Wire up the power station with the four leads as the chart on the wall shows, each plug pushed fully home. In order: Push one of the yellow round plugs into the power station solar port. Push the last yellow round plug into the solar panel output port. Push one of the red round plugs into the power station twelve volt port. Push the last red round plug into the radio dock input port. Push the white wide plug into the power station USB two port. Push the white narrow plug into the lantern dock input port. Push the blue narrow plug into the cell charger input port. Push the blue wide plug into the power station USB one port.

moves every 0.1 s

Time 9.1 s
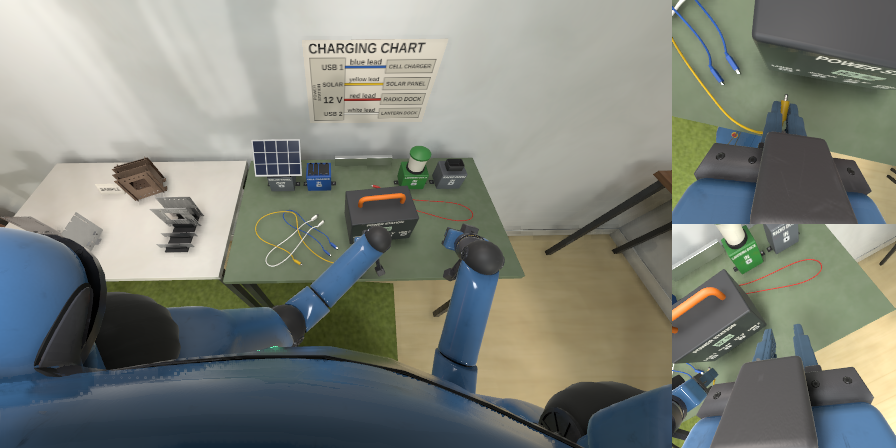C558 R589664342520571567595503469028e555657233 L525704351496593537599500511011e471651273

hold
L500501500500500500500
hold
hold
hold
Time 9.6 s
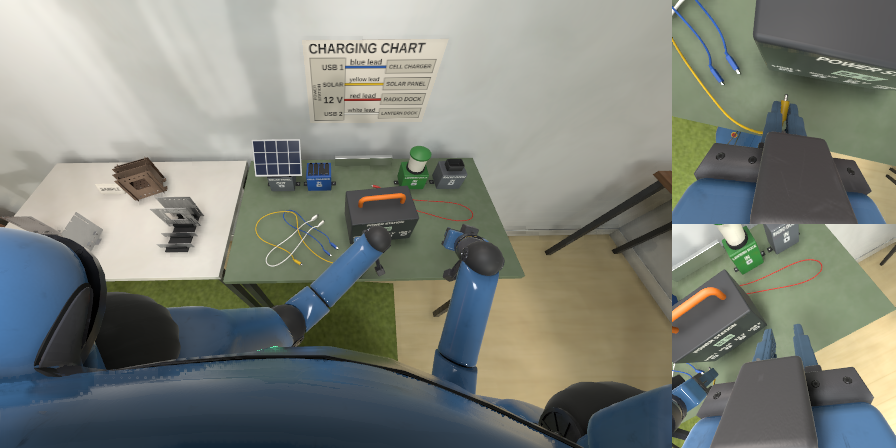C558 R589664342520571567595503468028e555657233 L525704351496593537599500511011e471651273

R501502501
hold
hold
hold
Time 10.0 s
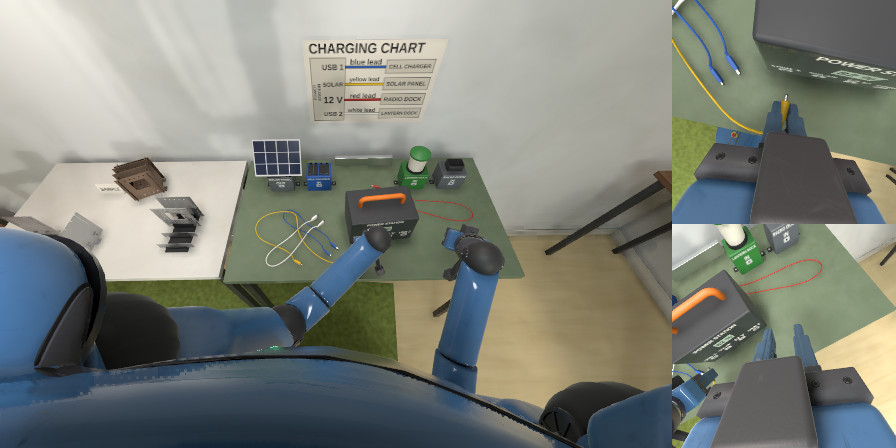C558 R589664342520571567595503468028e555657233 L525704351496593537599500511011e471651273

L514511505
L526520510
L526521512
L521518512500500500500
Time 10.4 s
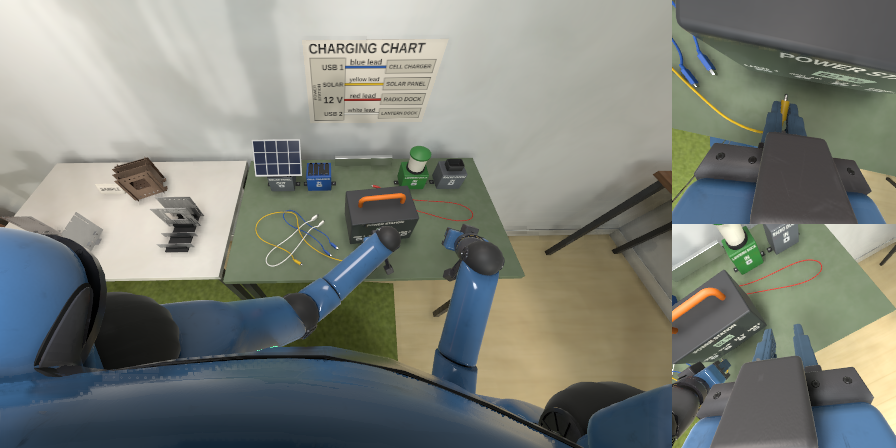C558 R589664342520571567595503468028e555657233 L534711355495593537599500511011e478648279

L515515511
R499501499 L510512511
L505509510
L502507508
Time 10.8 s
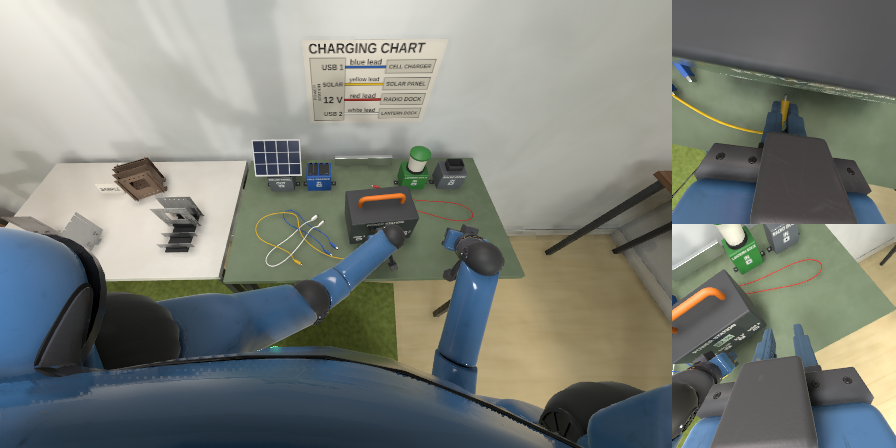C558 R589664342520571567595503468028e555657233 L538716359495593537599500511011e484643285

L500504505
L500502502
hold
hold
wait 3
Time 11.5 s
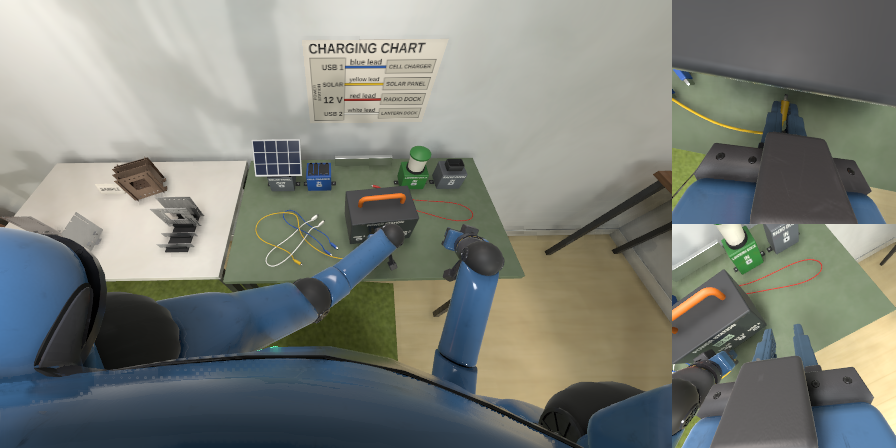C558 R589664342520571567595503468028e555657233 L538716360496593537599500511011e485642286

L500501503
L500501505
L501501505
L500501504
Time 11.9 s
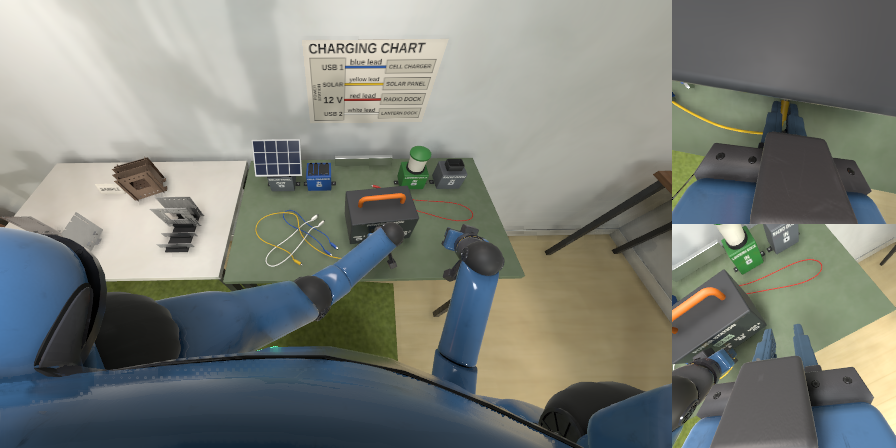C558 R589664342520571567595503468028e555657233 L538716362496593537599500511011e485641287

L500501504
L500501505
L500501505
L500502505
